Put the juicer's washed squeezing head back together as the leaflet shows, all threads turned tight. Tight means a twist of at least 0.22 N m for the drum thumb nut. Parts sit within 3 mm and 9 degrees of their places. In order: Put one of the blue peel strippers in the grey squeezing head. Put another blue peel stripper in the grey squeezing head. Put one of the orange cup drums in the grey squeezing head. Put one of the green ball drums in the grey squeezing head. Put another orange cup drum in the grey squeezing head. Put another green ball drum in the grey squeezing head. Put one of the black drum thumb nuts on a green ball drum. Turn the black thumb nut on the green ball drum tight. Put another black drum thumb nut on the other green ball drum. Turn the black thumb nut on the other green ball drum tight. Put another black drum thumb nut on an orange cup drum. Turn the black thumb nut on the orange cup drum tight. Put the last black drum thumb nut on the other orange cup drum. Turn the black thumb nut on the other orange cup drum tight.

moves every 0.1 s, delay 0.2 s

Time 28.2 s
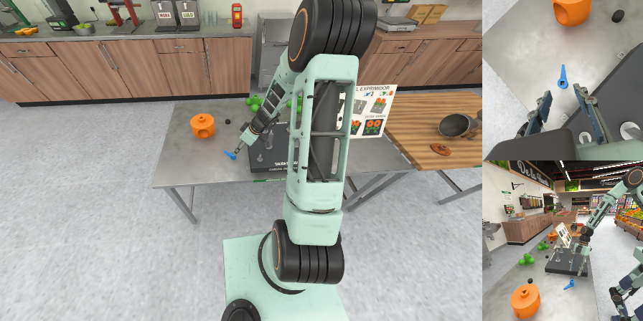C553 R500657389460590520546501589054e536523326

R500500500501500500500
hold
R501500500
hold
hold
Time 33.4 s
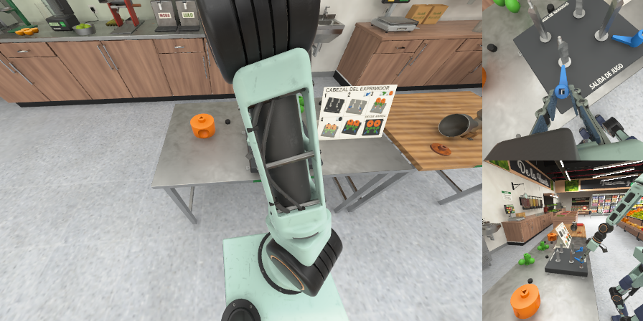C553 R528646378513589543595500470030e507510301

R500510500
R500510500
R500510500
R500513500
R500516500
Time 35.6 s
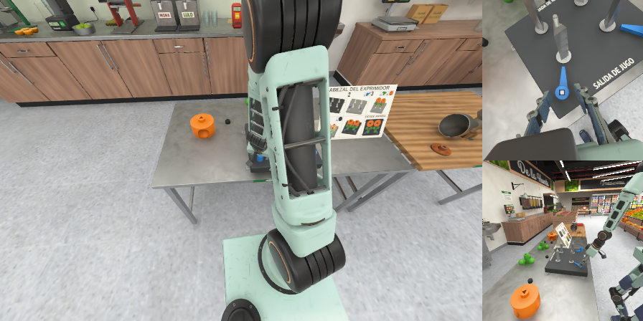C553 R528653378513589543596500472064e514513308

R479482537498488500500e477507500
R474487541498485501500e484511510
R471491542498484501500e493512516
R471494539499484501500e500512518
R471496536500483501500
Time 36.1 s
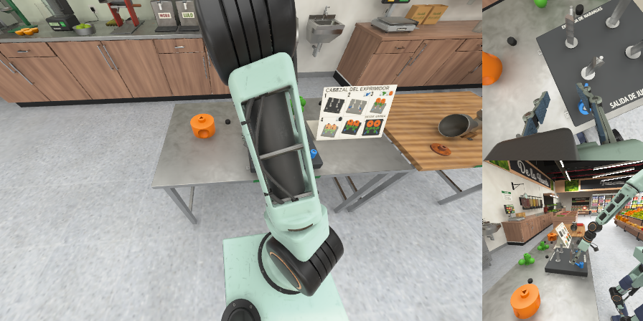C553 R516644397502591542600501495066e504516309

R470497534501483502500
R469497531501484502500
R469497530501484502500
R468498529502483502500
R468499528503484502500
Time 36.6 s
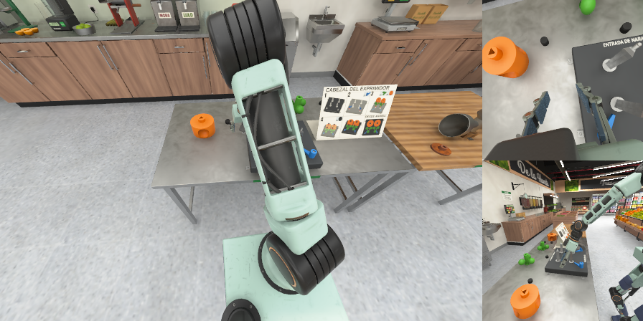C553 R500642415487591539597502526066e506523320

R466499527503484502500
R465500526503484502500
R464500526504484503500
R461500525505484503500e500522519
R459500524505484503500e496524518
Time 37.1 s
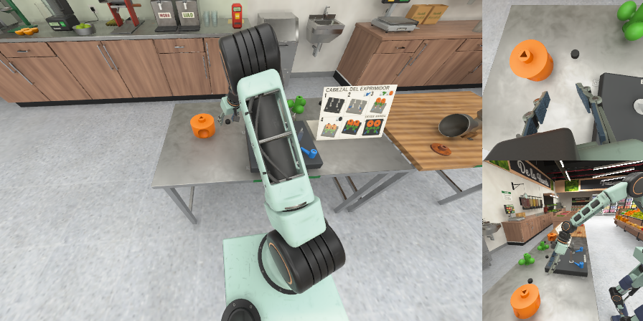C553 R481641430472589537584503554066e507533330

R455501524505484503500
R455502523505486502500
R457503520505488502500
R464504513504491502500
R475504509503495502500
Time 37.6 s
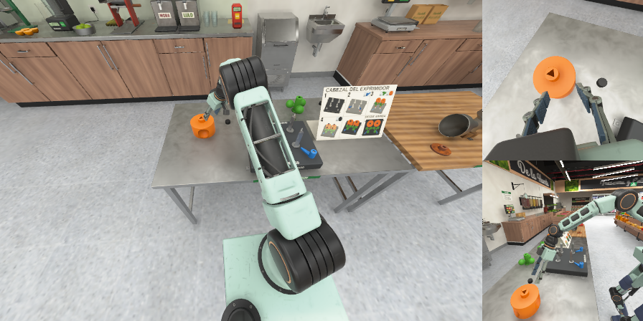C553 R458642442459585534566501575066e504549340

R487502505502498502500
hold
R500500500501500500500
hold
hold
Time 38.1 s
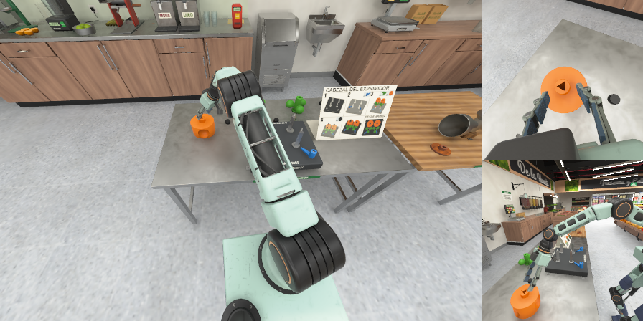C553 R451644445456583535562500579066e502554342

hold
R496509503500503500500
R491518506500505500500
R488523507500504500500
R490520508
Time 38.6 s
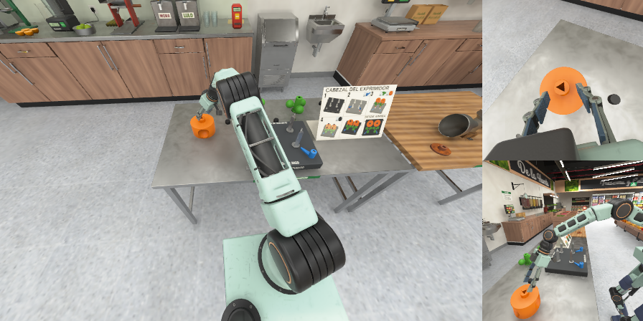C553 R449647446458583536565500576066e500557342

R495512505
hold
hold
R500499500
R500500500500500500460
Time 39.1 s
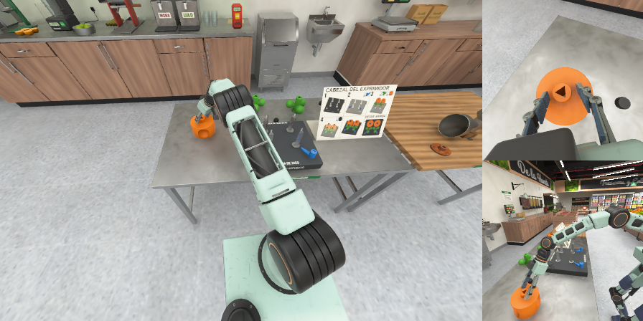C553 R446653448458583537566499575066e498563344

R500500500500500500460
R500500500500500500460
R500500500500500500460
R500500500500500500460
R500500500500500500490
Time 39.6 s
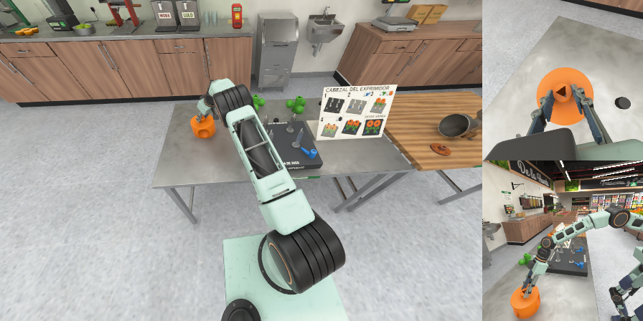C553 R446653448458583537566499575043e499563344

R500500500500500500490
R500500500500500500490
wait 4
R501487501499501500500
R504473503
R515462511498505499500
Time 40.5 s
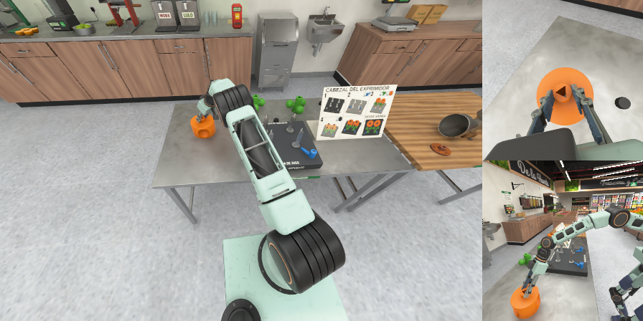C553 R446653448458583537566500575043e498563343

R529461516496509498500
R539464520494511498500
R544467520494513498500
R547471517495515497500
R547472513496516497500
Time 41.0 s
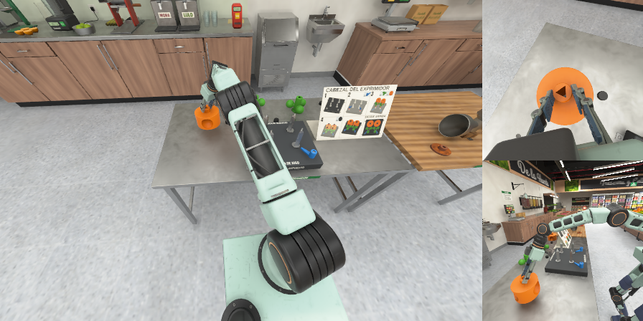C553 R460635455466588534576504565043e504565346

R548472509497517497500
R548474506498517497500
R547474501499517497500
R547475498499518497500
R545476493501517497500
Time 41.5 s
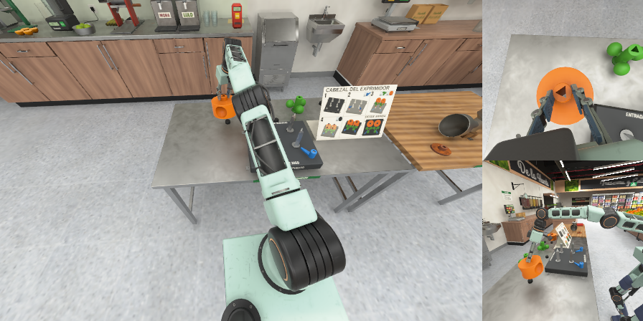C553 R485621460483592536592502539043e512562347

R546477490502517497500e491460480
R545477485503517498500e489461476
R545477482504518498500e491461474
R545479476505517498500
R544479472505516499500
